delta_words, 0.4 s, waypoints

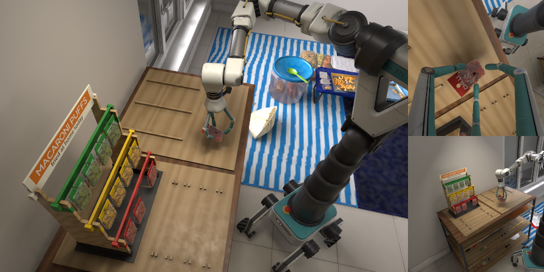R 91 906 741, 13 99 -3, 31 -6 -95, 58, tips 0 -36 199, 28 17 199, -32 19 199. Base. Camera 1020, 3 79 62, 100 -4 0

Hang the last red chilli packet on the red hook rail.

R left 47 down 2 near 116 tipaway 3 ccw 1 tipleft 18 close 4t500502500i500500500m502497500 B500500500
